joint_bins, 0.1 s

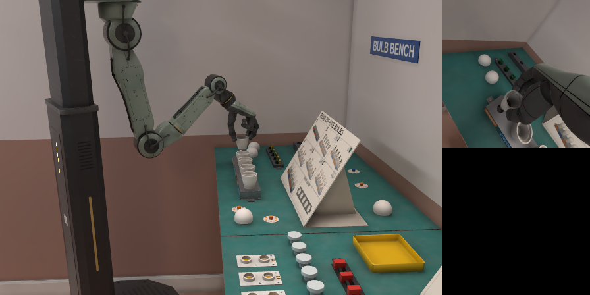R joints 10 4 129 3 -95 -3, 544 -50 127, 1 0 -100, 100 -10 1, 48, tips 19 23 149, 31 90 150, 8 90 150, -14 52 67. Torso joints 640. Base. Camera -460 -1529 593, 50 82 -28, 85 -53 -2

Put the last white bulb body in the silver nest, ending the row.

128 128 128 128 128 128 74 128 128 128 128 128 128 128 128 128 128 128 128 128 128 128 128
